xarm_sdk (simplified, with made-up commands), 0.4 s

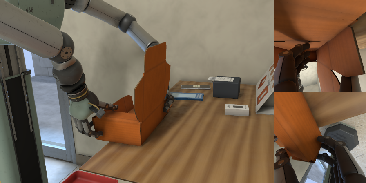R 377 -111 798, 2 42 -91, -35 -85 -40, 92, tips 0 -100 129, 23 1 144, 0 10 146, -23 -11 131. L 513 108 800, 20 -81 -55, 98 16 12, 50, tips 0 32 145, 23 -36 146, 0 -36 146, -23 -36 146. Base. Camera 793 -760 1135, -36 89 -28, 93 37 -5
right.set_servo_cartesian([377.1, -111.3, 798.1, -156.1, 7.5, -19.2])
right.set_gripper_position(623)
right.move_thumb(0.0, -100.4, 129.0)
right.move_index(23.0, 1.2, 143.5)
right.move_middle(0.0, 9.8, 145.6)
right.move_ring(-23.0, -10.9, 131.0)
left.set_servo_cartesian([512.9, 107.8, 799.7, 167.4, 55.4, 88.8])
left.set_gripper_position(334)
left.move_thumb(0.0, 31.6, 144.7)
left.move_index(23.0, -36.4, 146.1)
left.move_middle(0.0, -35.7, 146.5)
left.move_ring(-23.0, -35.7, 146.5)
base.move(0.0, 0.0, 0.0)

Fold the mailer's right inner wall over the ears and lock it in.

right.set_servo_cartesian([379.0, -109.5, 798.7, -154.8, 7.8, -19.0])
right.set_gripper_position(508)
right.move_thumb(0.0, -101.0, 128.8)
right.move_index(23.0, -9.0, 139.1)
right.move_middle(0.0, 1.3, 142.5)
right.move_ring(-23.0, -12.2, 129.5)
left.set_servo_cartesian([508.4, 108.2, 783.4, 165.9, 54.8, 87.7])
left.set_gripper_position(306)
left.move_thumb(0.0, 27.7, 143.8)
left.move_index(23.0, -43.5, 148.5)
left.move_middle(0.0, -35.5, 146.9)
left.move_ring(-23.0, -35.5, 146.9)
base.move(0.0, 0.1, 0.0)
